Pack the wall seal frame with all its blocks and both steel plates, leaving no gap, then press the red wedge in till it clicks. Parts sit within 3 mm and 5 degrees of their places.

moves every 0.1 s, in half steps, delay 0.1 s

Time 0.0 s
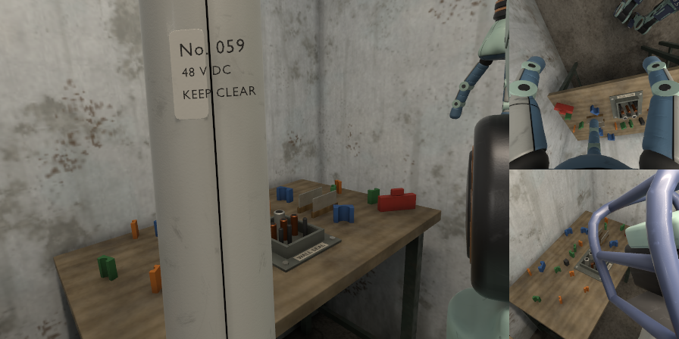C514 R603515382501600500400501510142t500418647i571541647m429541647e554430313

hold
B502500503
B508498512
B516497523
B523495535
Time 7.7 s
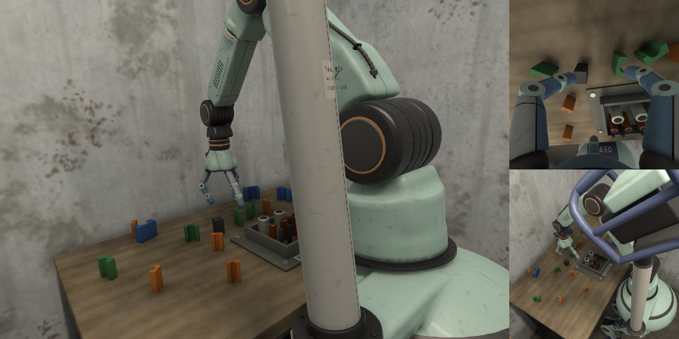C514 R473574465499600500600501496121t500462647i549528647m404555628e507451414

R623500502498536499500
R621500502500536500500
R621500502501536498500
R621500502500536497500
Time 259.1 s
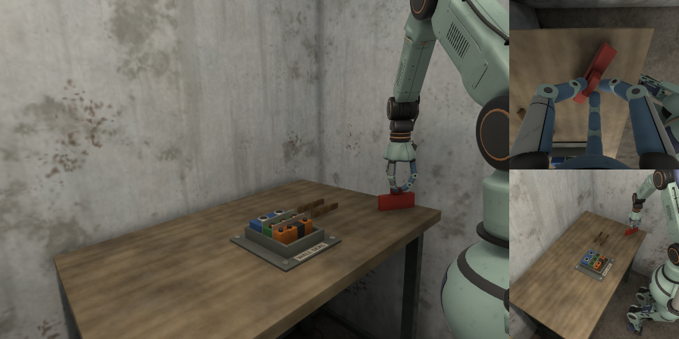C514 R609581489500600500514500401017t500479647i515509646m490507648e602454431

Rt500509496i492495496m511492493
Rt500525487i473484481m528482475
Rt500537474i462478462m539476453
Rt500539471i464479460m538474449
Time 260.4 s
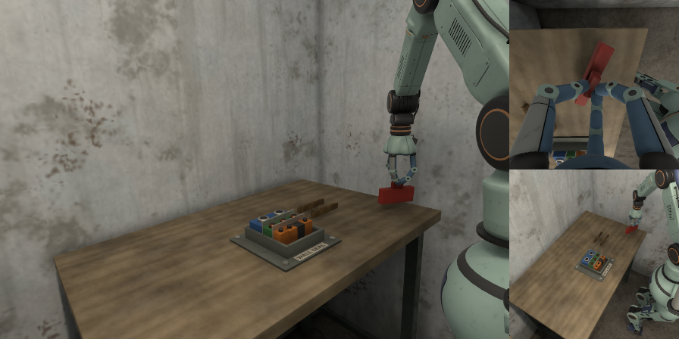C514 R609576489500600500514500401006t500483645i507506642m498507645e601450427

R462442477500452500500
R439468463500426500500
R425488452499406502500
R419496447499396502500
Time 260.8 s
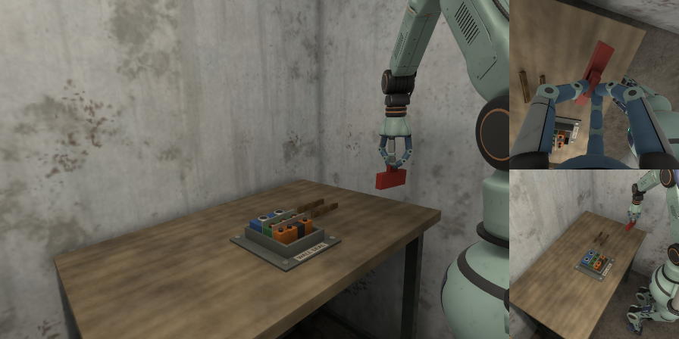C514 R601560484500600500547500412006t500483645i507506642m498507645e598442417

R417498446499394502500
R417500446499396502500
R417500449500396503500
R417500449499394504500
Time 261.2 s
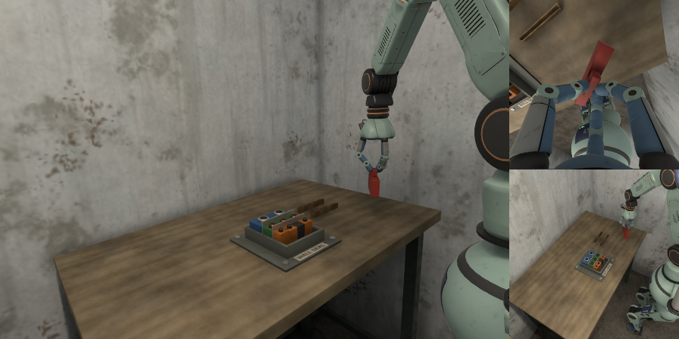C514 R585560473500600500593500463006t500483645i507506642m498507645e591438409

R417500446497394503500m536472451
R417500446500396503500
R416500447500394503500
R416498447500394503500
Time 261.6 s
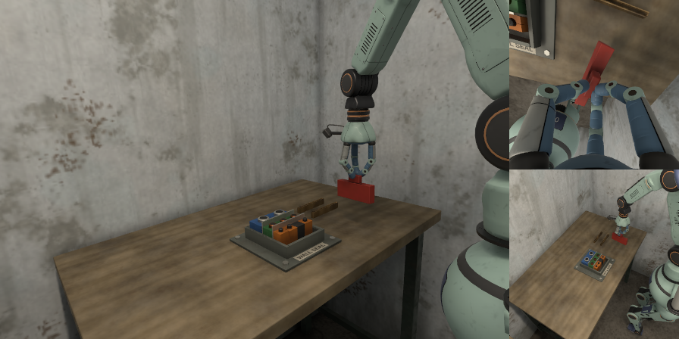C514 R565560460500600500587500550006t500483645i507506642m498507645e586436402

R417498449499394504500
R419500447497394503500
R417500449500396503500
R416500447500398503500
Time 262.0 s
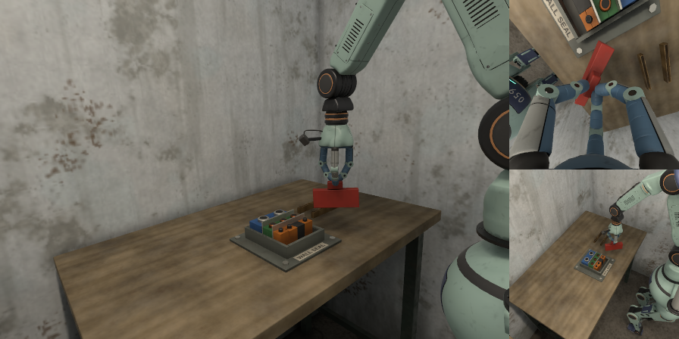C514 R547560448499600499523501597006t500483645i507506642m498507645e581436398

R417502449499404504500
R423506451499426504500
R429508456499448502500
R448510468499474502500
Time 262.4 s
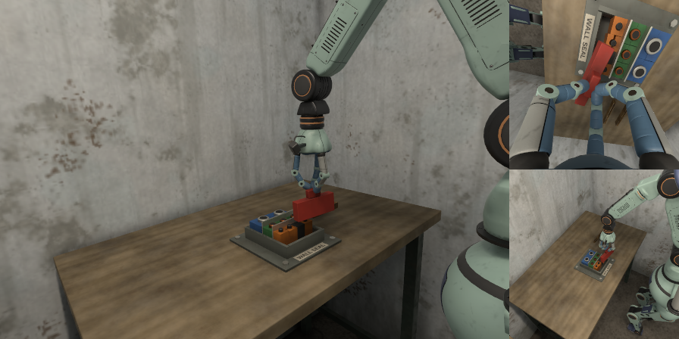C514 R529561436498600499456500590006t500483645i507506642m498507645e575437396

R467508479499492502500
R487504491
hold
hold
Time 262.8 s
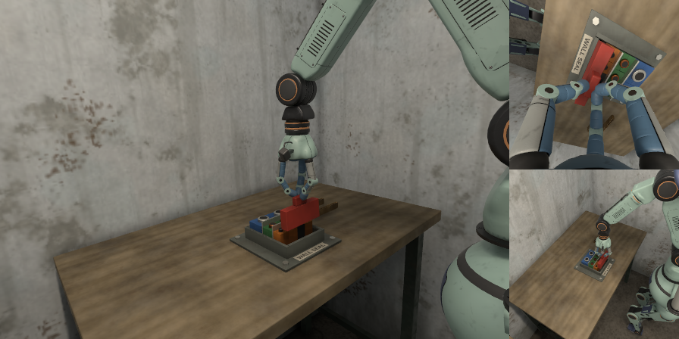C514 R521563431498600498445501584006t500483645i507506642m498507645e571438395

hold
R504508498505500507500
R508516497509500511500
R507522495506500508500
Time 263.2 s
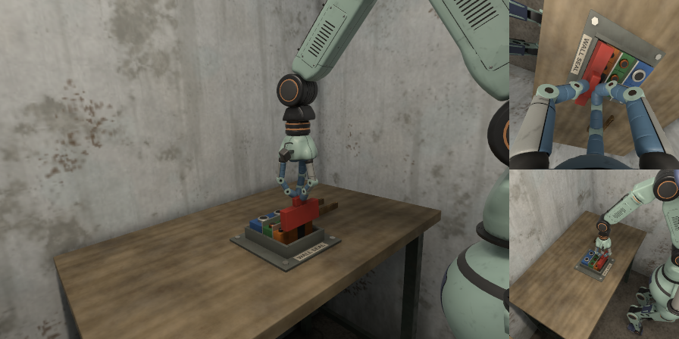C514 R521563431496600500445498584006t500483645i507506642m498507645e571438395

R501524498
R497524503
R496522507
R498520506
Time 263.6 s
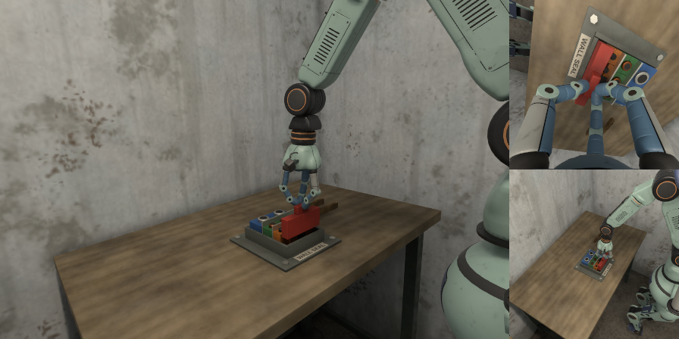C514 R521569431493600502445494584006t500483645i507506642m498507645e570439397

R499522502
R500524500
R500524500
R504520501t500536474m535471451
